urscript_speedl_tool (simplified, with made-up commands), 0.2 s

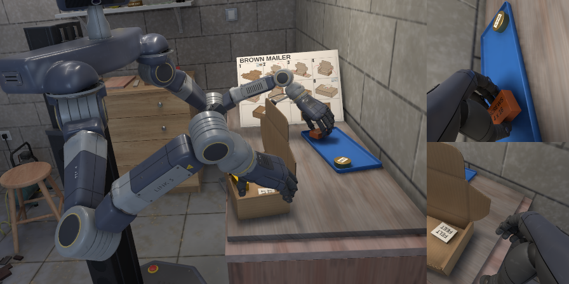R 70 409 643, -8 90 43, 99 2 14, 72, tips 15 4 124, 21 91 125, 4 90 125, -12 91 122, -27 92 108. L 343 520 1175, 35 92 19, -49 0 87, 37, tips 16 -21 124, 21 -74 125, 4 -73 125, -12 -70 121, -27 -71 109. Base. Camera 1390, -4 41 91, 100 9 0

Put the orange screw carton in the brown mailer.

right: speedl(in_tool([0.000, 0.000, 0.000, 0.00, 0.00, 0.00]), a=5)
right: rq_move(63)
right: set_thumb([0.000, 0.000, 0.000])
right: set_index([0.000, 0.000, 0.000])
right: set_middle([0.000, 0.000, 0.000])
right: set_ring([0.000, 0.000, 0.000])
right: set_little([0.000, 0.000, 0.000])
left: speedl(in_tool([0.130, 0.044, -0.152, 0.13, 0.09, 0.30]), a=5)
left: rq_move(194)
left: set_thumb([-0.006, 0.002, -0.002])
left: set_index([0.000, -0.007, -0.002])
left: set_middle([0.000, -0.002, 0.005])
left: set_ring([0.000, 0.000, 0.000])
left: set_little([0.000, 0.000, 0.000])
set_base([0.000, 0.000, 0.00])
